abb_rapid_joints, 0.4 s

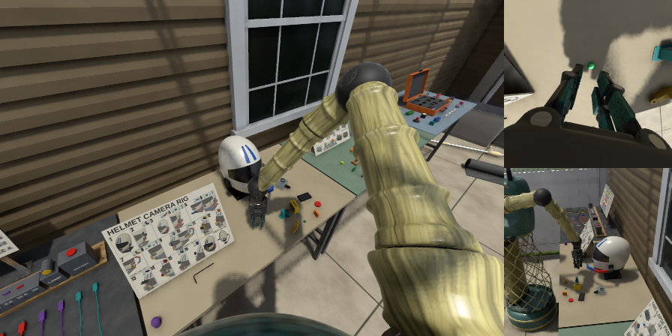R joints 112 22 24 107 100 31 86, 670 -192 883, 0 -1 -100, -33 -94 1, 26. Torso joints 827. Base. Head -15 40. Camera 132 -22 1685, 74 -20 -64, -26 -97 0
MoveAbsJ [111.8,22.1,23.5,107.1,99.9,31.1,86.2], vmax, fine, tool0;
g_MoveTo 26.0;
Set_torso [826.6];
Set_base [0.0,0.0,0.0];
Set_head [-14.8,40.1];

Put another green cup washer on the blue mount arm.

MoveAbsJ [108.6,21.0,23.0,104.9,98.0,29.3,87.7], vmax, fine, tool0;
